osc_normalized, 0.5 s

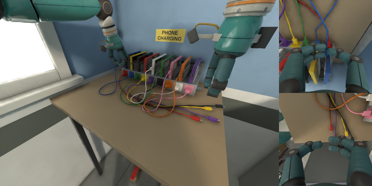R 457 -8 123, 0 0 -100, 100 -6 0, 14, tips 0 -16 129, 12 15 130, -12 15 130. L 610 384 89, 25 -5 -97, 7 100 -3, 1, tips 0 11 130, 12 -6 130, -12 -8 131. Base. Head 29 32. Camera 187 43 252, 74 40 -53, 48 -88 0

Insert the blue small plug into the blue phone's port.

[0.000, 0.000, 0.000, 0.000, 0.000, 0.000, 0.78, 0.000, 0.000, 0.000, 0.000, 0.000, 0.000, 0.000, 0.000, 0.000, 0.022, 0.005, -0.011, 0.000, 0.000, 0.000, 1.00, 0.000, -0.015, -0.012, 0.000, 0.011, -0.004, 0.000, 0.012, -0.004, 0.000, 0.000, 0.000, 0.000, 0.000]
